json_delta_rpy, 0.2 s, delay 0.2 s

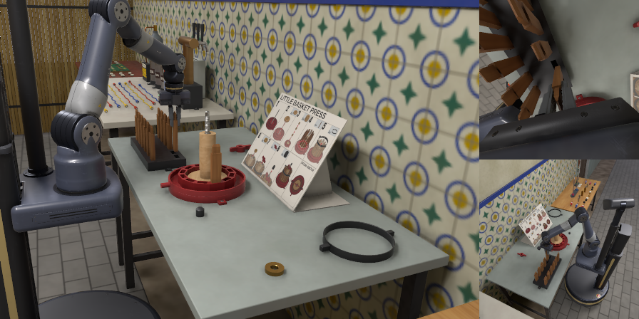R 423 256 155, 0 0 -100, 99 -10 0, 13. Base. Camera -16 -1335 587, 38 86 -33, 92 -40 3

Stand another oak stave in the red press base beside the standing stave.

{"arm": {"position": {"x": 8.2, "y": -44.1, "z": 8.4}, "rotation": {"roll": -0.2, "pitch": -0.2, "yaw": -6.1}, "grip": 0.06}}
